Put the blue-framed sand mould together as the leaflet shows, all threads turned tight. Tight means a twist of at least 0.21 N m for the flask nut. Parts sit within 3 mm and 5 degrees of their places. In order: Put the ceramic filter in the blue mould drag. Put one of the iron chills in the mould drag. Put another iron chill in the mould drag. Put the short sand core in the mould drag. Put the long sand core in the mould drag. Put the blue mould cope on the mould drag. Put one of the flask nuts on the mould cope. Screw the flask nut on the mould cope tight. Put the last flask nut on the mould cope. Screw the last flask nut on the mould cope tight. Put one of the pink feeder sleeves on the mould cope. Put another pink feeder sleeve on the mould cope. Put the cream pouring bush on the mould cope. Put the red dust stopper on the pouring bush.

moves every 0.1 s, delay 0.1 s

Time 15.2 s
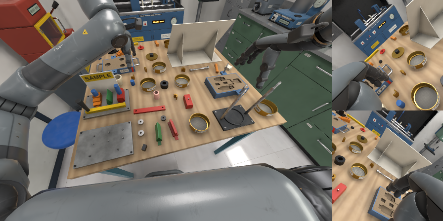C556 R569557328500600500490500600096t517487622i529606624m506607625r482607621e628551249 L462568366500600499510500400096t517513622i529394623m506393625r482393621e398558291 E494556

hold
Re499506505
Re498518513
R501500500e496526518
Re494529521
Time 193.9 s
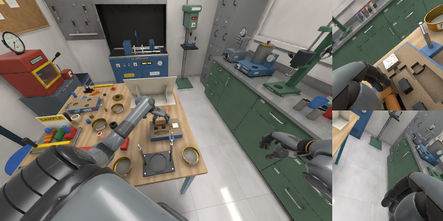C544 R603607302500600500525500597025t516526624i525568625m506568624r487540566e621569191 L491655380500600500401500486078t517501624i528407625m506406625r487460566e432612299 E529544

L500466499
L500458499
L501454499
L501452500
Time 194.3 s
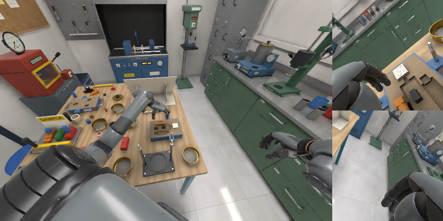C544 R603607302500600500525500597025t516526624i525568625m506568624r487540566e621569191 L491638380500600501401500486078t517501624i528407625m506406625r487460567e430610302 E529544

L501454500e502492513
L500458500
L500468500
L500478500
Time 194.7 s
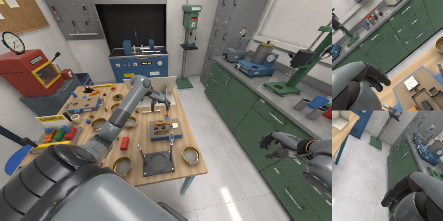C544 R603607302500600500525500597025t516526624i525568625m506568624r487540566e621569191 L491620380500600500401500486078t517501624i528407625m506406625r487460567e431606307 E529544

L500489500
hold
hold
hold
hold
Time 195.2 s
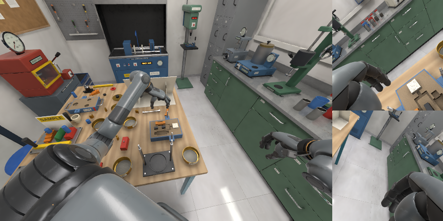C544 R603607302500600500525500597025t516526624i525568625m506568624r487540566e621569191 L491618380499600500401500486078t517501624i528407625m506406625r487460567e431605308 E529544

L501501501499499500500
L504503504498495501500
L508507511496489502500e504497506
L513512518495483503500e506494510
L515516524494477504500e508492512
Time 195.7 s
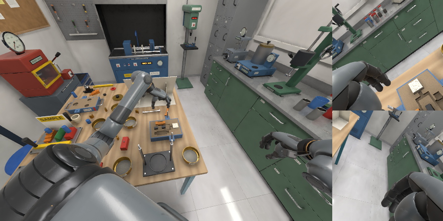C544 R603607302500600500525500597025t516526624i525568625m506568624r487540566e621569191 L493619382498600497402497478078t517501624i528407625m506406625r487460567e432604309 E529544

L517518529494471504500e510490514
L517519534496468504500e512489515
R500500500 L515518537499466504500e512488516
L511516540502465503500e511486516
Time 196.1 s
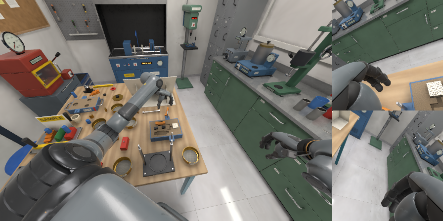C544 R603607302500600500525500597025t516526624i525568625m506568624r487540566e621569191 L500627394495599486419488442078t517501624i528407625m506406625r487460567e437600316 E529544

L507513541505467502500e511486515
L503508539507471501500e510487513
L500504536509475500500e509488511
L498501531509480499500e507490508
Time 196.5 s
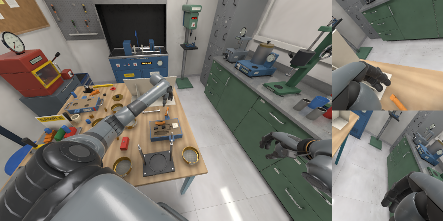C544 R603607302500600500525500597025t516526624i525568625m506568624r487540566e621569191 L503632413498599490460490409078t517500624i528407625m506406625r487460567e443592324 E529544

L498499523508485499500e505492506
L499499515506491499500e502495504
L500499507503496499500
hold
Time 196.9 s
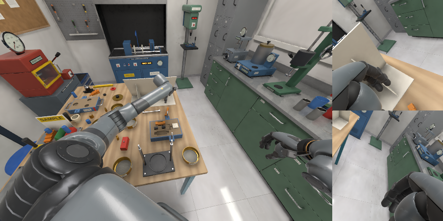C544 R603607302500600500525500597025t516526624i525568625m506568624r487540566e621569191 L503633422500600499478499403078t517500624i528407625m506406625r487460567e444590325 E529544

hold
hold
L500510500t500504500i500495500m500496500
L499521500t500509499i501493500m500491499
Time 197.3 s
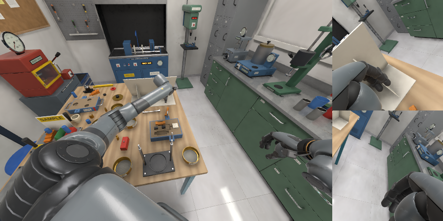C544 R603607302500600500525500597025t516526624i525568625m506568624r487540566e621569191 L503634423500600500479500402080t517501624i528406625m506405625r487460567e445590325 E529544

L499534500501500501500t500511498i501488498m500488499
L500539500m500491500
L500536500
L500526500
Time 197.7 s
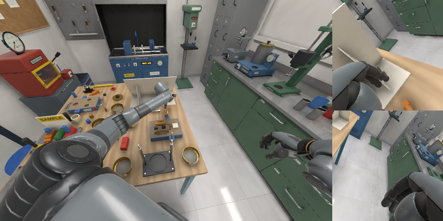C544 R603607302500600500525500597025t516526624i525568625m506568624r487540566e621569191 L503647422499600500479500402096t517511622i529395623m506394625r487460567e447593324 E529544

L500514499
hold
hold
hold
hold
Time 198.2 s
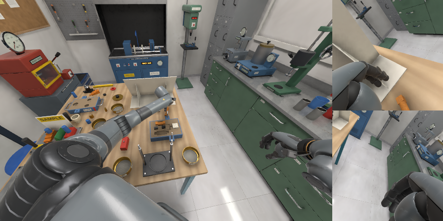C544 R603607302500600500525500597025t516526624i525568625m506568624r487540566e621569191 L503652422499600501479500402096t516512622i529394623m506393625r487460567e449595323 E529544

hold
L500508497
L499517494500501499500
L500524493
L500527494499501500500
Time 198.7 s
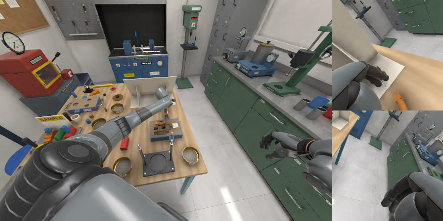C544 R603607302500600500525500597025t516526624i525568625m506568624r487540566e621569191 L503657421500600501478501402096t516512622i529394623m506393625r487460567e449597321 E529544

L500525496
L500519499500500500500
L500510500
hold
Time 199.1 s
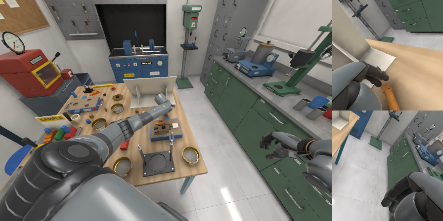C544 R603607302500600500525500597025t516526624i525568625m506568624r487540566e621569191 L503667419500600500477500403096t516512622i529394623m506393625r487460567e452599320 E529544

L500500499
hold
hold
hold
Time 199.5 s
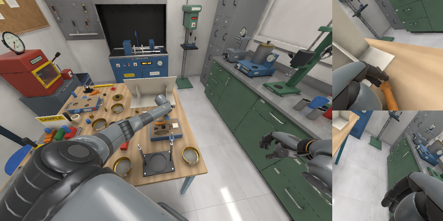C544 R603607302500600500525500597025t516526624i525568625m506568624r487540566e621569191 L503667419500600500477500403096t516512622i529394623m506393625r487460567e452599320 E529544

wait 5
Lt500489502i499510502m500505500
hold
Lt500494502i499505502
Lt501493502i500504501m500501500
Lt501488503i499507502m500502501r500500499
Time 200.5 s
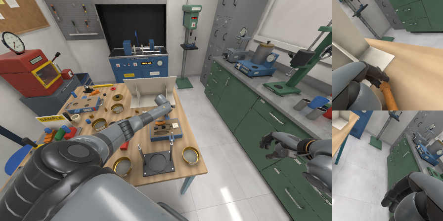C544 R603607302500600500525500597025t516526624i525568625m506568624r487540566e621569191 L503667419500600500477500403096t516510622i529397624m506396625r487460567e452599320 E529544

Lt501483503i499509502m500505501r500500497
L500494500t501483503i499510502m500506501
L500484500r500500497
L500470500r500500497
L500457500r500500497e482490505
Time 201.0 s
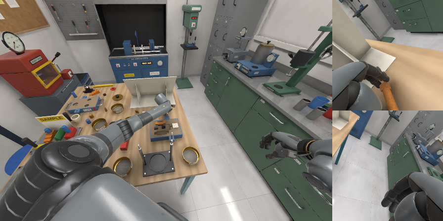C544 R603607302500600500525500597025t516526624i525568625m506568624r487540566e621569191 L503664419500600500477500403095t516508623i529397624m506396625r487460563e450599320 E529544

L499449496500502500500
L498447490500506500500r500500497
L495451479500512500500
L493460466500519500500
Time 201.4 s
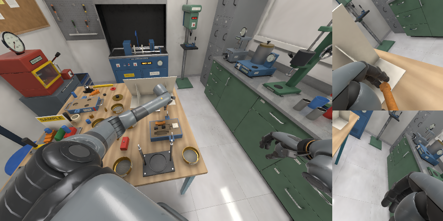C544 R603607302500600500525500597025t516526624i525568625m506568624r487540566e621569191 L502641416500600501472501404095t516508623i529397624m506396625r487460560e437594321 E529544

L491472455499525500500i499510502r500499498
L490484449499528500500
L489494446499530501500
L490499446499531501500r500499499
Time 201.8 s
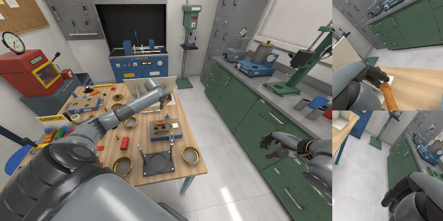C544 R603607302500600500525500597025t516526624i525568625m506568624r487540566e621569191 L499631400500600501443501418095t516508623i529397624m506396625r487459557e422592315 E529544

L490501446499531500500
L490502446499530500500
L489505446499530500500
L489511447499530500500
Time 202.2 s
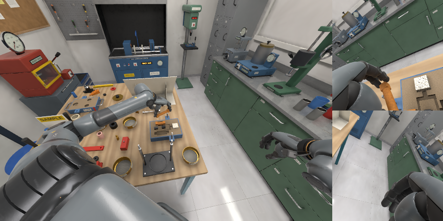C544 R603607302500600500525500597025t516526624i525568625m506568624r487540566e621569191 L494631377500600501413500451095t516508623i529397624m506396625r487458557e406586306 E529544

L491523456499525500500
L495537473499516500500
L498541487499508500500
L499535496
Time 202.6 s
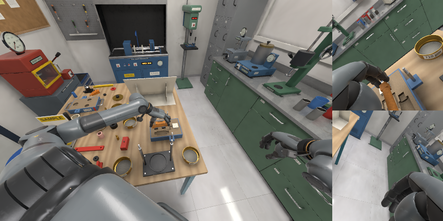C544 R603607302500600500525500597025t516526624i525568625m506568624r487540566e621569191 L491642358500600501401500486095t516508623i529397624m506396625r487458556e400585298 E529544

L499522500
L499509500
hold
hold
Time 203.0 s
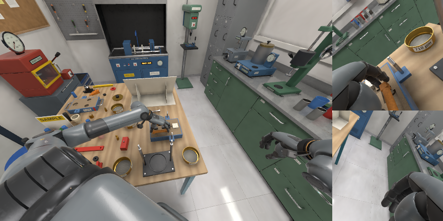C544 R603607302500600500525500597025t516526624i525568625m506568624r487540566e621569191 L490650357500600500401500487095t516508623i529397624m506396625r487458556e401588297 E529544

hold
L503506503
L506511505
L506511504
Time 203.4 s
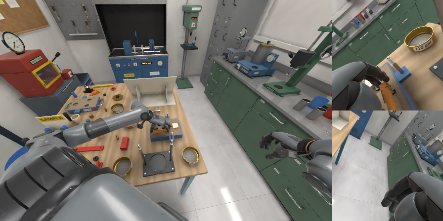C544 R603607302500600500525500597025t516526624i525568625m506568624r487540566e621569191 L491652358500600500401500487095t516508623i529397624m506396625r487458556e403589298 E529544

L504508503
L503505503
L502504502
L502504502
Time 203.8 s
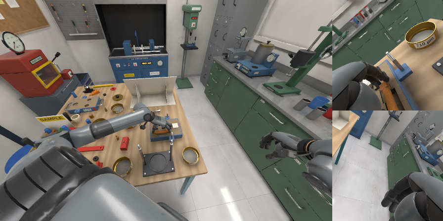C544 R603607302500600500525500597025t516526624i525568625m506568624r487540566e621569191 L493655359500600500401500487095t516508623i529397624m506396625r487458556e405591299 E529544

L502503502
L500502501
L499502499
hold
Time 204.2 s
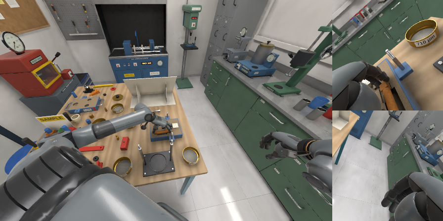C544 R603607302500600500525500597025t516526624i525568625m506568624r487540566e621569191 L493656360500600500401500487095t516508623i529397624m506396625r487458556e405592300 E529544

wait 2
Lt501492501i500505501m500503500
Lt500501500i500501500m500501500
Li500499500m500499500
Lt500501500i500498500m500498500
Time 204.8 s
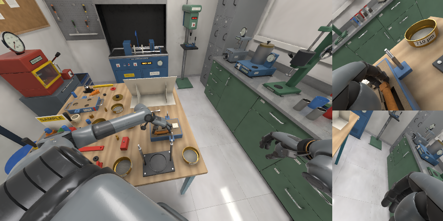C544 R603607302500600500525500597025t516526624i525568625m506568624r487540566e621569191 L493657360500600500401500487096t516511622i529397623m506396625r487458556e405592299 E529544

Lt500501500i500500501
Li500498499
Lt500503499i500497499m500499500r500501504
Lt501502499i500497499r500502506
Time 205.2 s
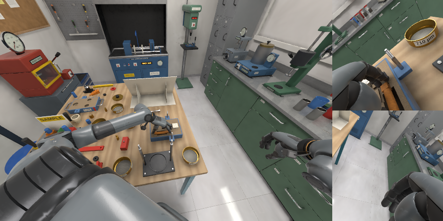C544 R603607302500600500525500597025t516526624i525568625m506568624r487540566e621569191 L493657360500600500401500487096t516512622i529394623m506394625r487458557e405592299 E529544

Lt501501500i500499500m500499500r500501507
Lr500500506
Lr500500504
Li500501500
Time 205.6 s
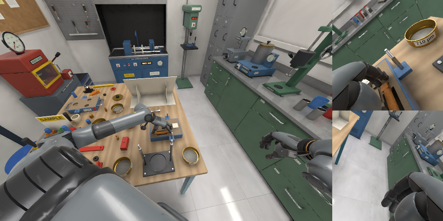C544 R603607302500600500525500597025t516526624i525568625m506568624r487540566e621569191 L493657360500600500401500487096t517513622i529393623m506393625r487460565e405592299 E529544

Lr500500501
hold
hold
L500490500
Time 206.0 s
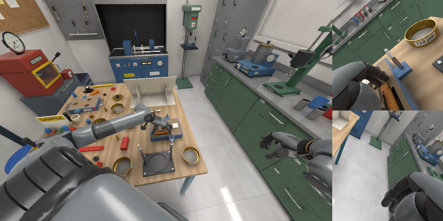C544 R603607302500600500525500597025t516526624i525568625m506568624r487540566e621569191 L493657360500600500401500487096t517513622i529394623m506393625r487460566e405592299 E529544

L500479500
L501466500
L501457499
L500451500
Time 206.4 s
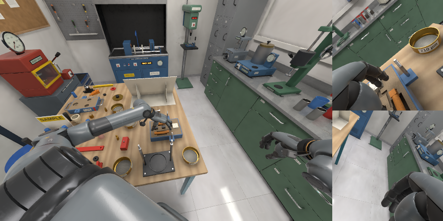C544 R603607302500600500525500597025t516526624i525568625m506568624r487540566e621569191 L493646360500600500401500487096t517513622i529394623m506393625r487460566e403588300 E529544

L500450500
L502449499499499500500
L504449499499496500500
L509452498500490500500
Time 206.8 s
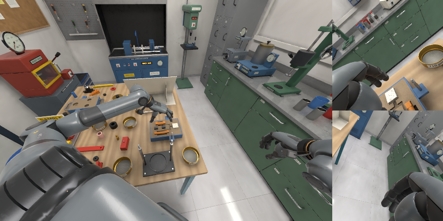C544 R603607302500600500525500597025t516526624i525568625m506568624r487540566e621569191 L494621360500600500401500484096t517513622i529394623m506393625r487460566e400578303 E529544

L515457496500483500500t500497501i499508502m500502500
L519471494499478500500t500492502i499514502m500508500
L522486493499475500500t500488501i498516501m500511499
L523496494500474500500t500489501i499512500m500511500
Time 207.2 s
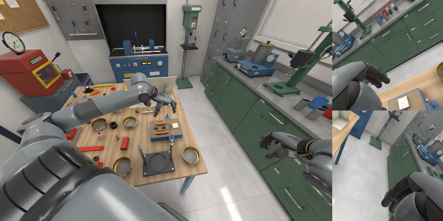C544 R603607302500600500525500597025t516526624i525568625m506568624r487540566e621569191 L501608358499600499411499455085t517505624i528407625m506401625r487460566e401575307 E529544

L522499495500475499500t500489500i499509500m500512500
L517499495500480499500t500489500m500512500
L511500496500486499500t500497500i500501500m500501500
L506500498500493499500t500494500i500505500m500501500r500500499
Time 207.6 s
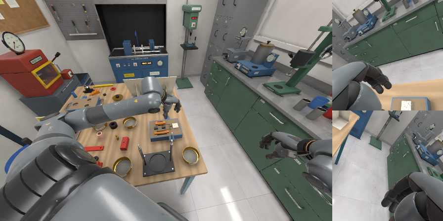C544 R603607302500600500525500597025t516526624i525568625m506568624r487540566e621569191 L509607356500600500427500432063t517494624i527415625m506413625r487460566e406578310 E529544

Lt500497500i500501500m500503500r500500501
Lt500498500m500503500r500500501
Lt500493500i500503500m500506500r500500498
Lt500499500i500500499m500501500r500501500
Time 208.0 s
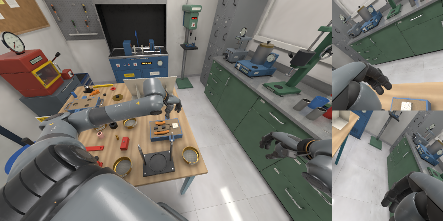C544 R603607302500600500525500597025t516526624i525568625m506568624r487540566e621569191 L510608355501600500430500429057t517490624i527417625m506415625r487460566e408580311 E529544

Lt500495500i500502500m500503500r500500499
Re498508501 Lt500502500i500498500m500499500r500500501
Re494524502 Li500498500
R500500500e490535504 Lm500499500r500500501
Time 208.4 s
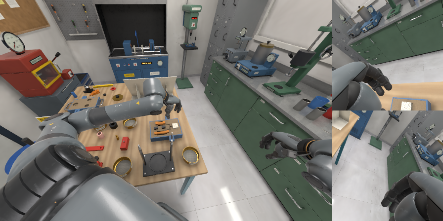C544 R603607302500600500525500597025t516526624i525568625m506568624r487540566e620574191 L510608355501600499430500429055t517488624i527417625m506416625r487460566e407580311 E529544

Re487538506
Re485538508
R501500500e482538510
Re480536511
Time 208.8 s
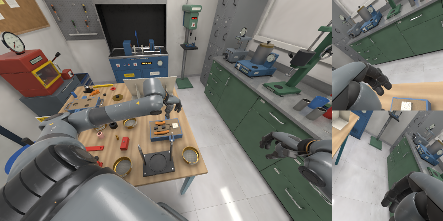C544 R603607302500600500525500597026t516526624i525568625m506568624r487540566e615586193 L510608355501600499430500429057t517489624i527416624m506416625r487460567e407580311 E529544

Re479534513
Re479531513
R500500499e486519509
hold
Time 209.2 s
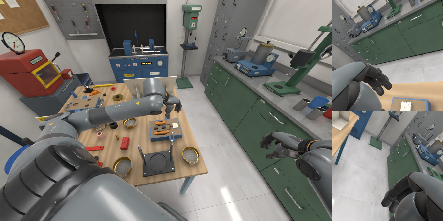C544 R603607302500600500525500597026t516526624i525568625m506568624r487540566e605602199 L510608355501600499430500429057t517489624i527416624m506416625r487460567e407580311 E529544

R500500500
hold
hold
hold
B500500495
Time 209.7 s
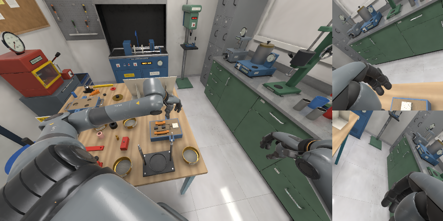C544 R603607302500600500525500597026t516526624i525568625m506568624r487540566e605602200 L510608355501600499430500429057t517489624i527416624m506416625r487460567e407580311 E529544

B500500485
B500500473
R501500498 B500500462
R502500498 L502500499 B500500454
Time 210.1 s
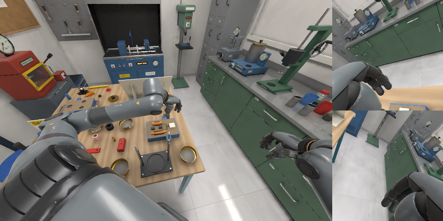C544 R603607302500600500525500597026t516526624i525568625m506568624r487540566e605602201 L510608355501600499430500429057t517489624i527416624m506416625r487460567e406580310 E529544

B500500446
B500500438
B500500432
R500500499 L501499500 B500500426
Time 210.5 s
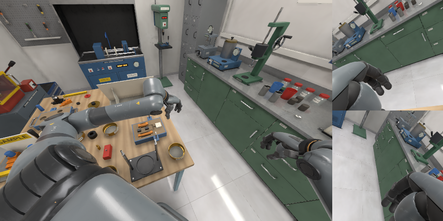C544 R603607302500600500525500597026t516526624i525568625m506568624r487540566e605602199 L510608355501600499430500429057t517489624i527416624m506416625r487460567e408580311 E529544

B500500423
R501500499 L501500499 B500500420
B500500420
R500500499500501500500 B500500420
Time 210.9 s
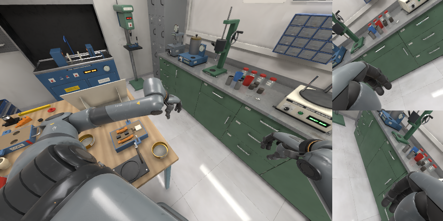C544 R603607302500600500525500597026t516526624i525568625m506568624r487540566e605602199 L510608355500600499430500429057t517489624i527416624m506416625r487460567e408580311 E529544

B500500422
B500500425
B500500430
B500500437
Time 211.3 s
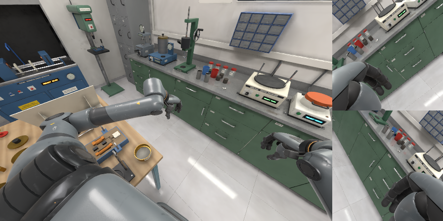C544 R603607302500600500526500597026t516526624i525568625m506568624r487540566e604602199 L510608355500600499430500429057t517489624i527416624m506416625r487460567e408580311 E529544

R499500501 B500500444
B500500453
L498500500 B500500462
B500500472
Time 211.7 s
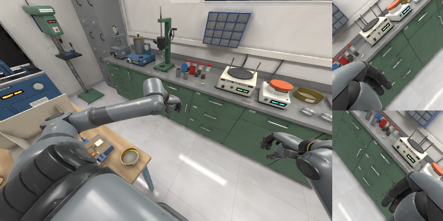C544 R603607302500600500526500597026t516526624i525568625m506568624r487540566e604602199 L510608355500600499430500429057t517489624i527416624m506416625r487460567e407580311 E529544

R499499501 B500500482
B500500492
R499500501500499500500 L498500501
hold
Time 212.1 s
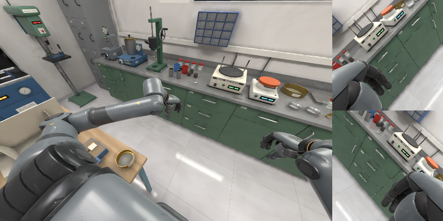C544 R603607302500600500525500597026t516526624i525568625m506568624r487540566e605602200 L509608355500600500430500429057t517489624i527416624m506416625r487460567e407580311 E529544

hold
hold
hold
B502500500
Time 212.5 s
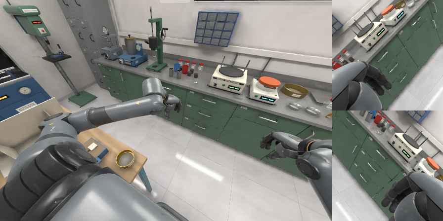C544 R603607302500600500525500597026t516526624i525568625m506568624r487540566e605602199 L509608356501600499430500429057t517489624i527416624m506416625r487460567e407580311 E529544

B510500500
B521500500
B532500499
B543500499
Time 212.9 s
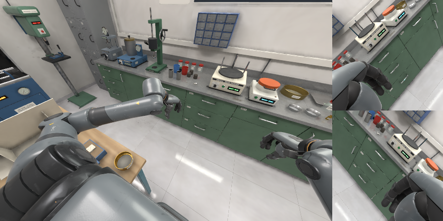C544 R603607303500600500525500597026t516526624i525568625m506568624r487540566e606603201 L510607356501600500430501429057t517489624i527416624m506416625r487460567e408580313 E529544

B551500499
B558500500
B562500500
B565500500
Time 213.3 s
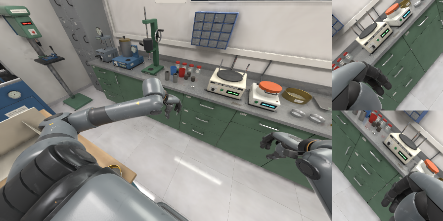C544 R603607302500600500525500597026t516526624i525568625m506568624r487540566e605602200 L509608356501600500430500429057t517489624i527416624m506416625r487460567e407580311 E529544

B565500500
B564500499
B559500499
B553500499
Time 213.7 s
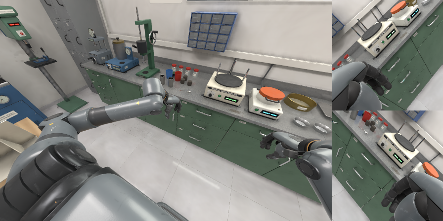C545 R603608302500600500525500597026t516526624i525568625m506568624r487540566e604602199 L509608355500600499430500429057t517489624i527416624m506416625r487460567e407580310 E529544

B545500500
B536500500
B524500500
B513500500
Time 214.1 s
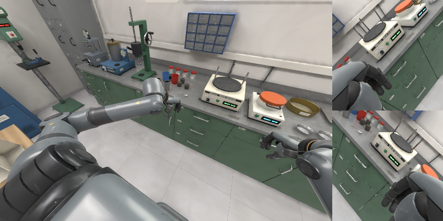C545 R603608302500600500525501597026t516526624i525568625m506568624r487540566e604602197 L509608355500600499430500429057t517489624i527416624m506416625r487460567e406580309 E529544

B505500502
B503500506
B506500513
B510500522
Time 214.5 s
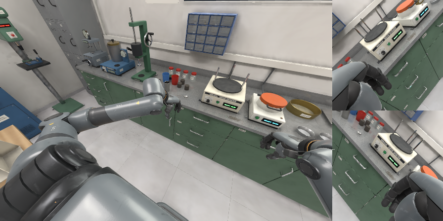C544 R603607302500600500525500597026t516526624i525568625m506568624r487540566e605602200 L510607356501600500430500429057t517489624i527416624m506416625r487460567e408580312 E529544

R501502504 L500502504 B514500529
B517501535
R499500502 B520501540
B523501546
